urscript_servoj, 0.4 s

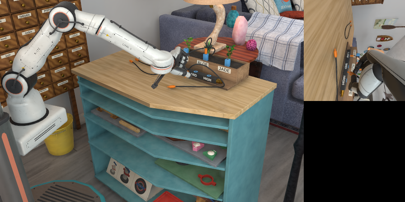R joints 68 37 87 -78 -70 23, 539 -591 98, 62 -52 -59, 72 68 16, 0, tips 26 51 154, 26 78 156, 9 64 88, -14 61 79, -32 60 72. Torso joints 466. Camera -820 -1060 738, 78 39 -48, 42 -91 -5
servoj([1.1800, 0.6388, 1.5266, -1.3562, -1.2248, 0.3986])
rq_move(255)
set_thumb([0.026, 0.051, 0.154])
set_index([0.026, 0.078, 0.156])
set_middle([0.009, 0.064, 0.088])
set_ring([-0.014, 0.061, 0.079])
set_little([-0.032, 0.060, 0.072])
set_torso([0.466])

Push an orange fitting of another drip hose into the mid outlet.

servoj([1.0561, 0.7498, 1.3872, -1.2707, -1.1892, 0.1669])
set_thumb([0.029, 0.079, 0.138])
set_index([0.031, 0.054, 0.140])
set_middle([0.009, 0.064, 0.089])
set_little([-0.031, 0.060, 0.072])
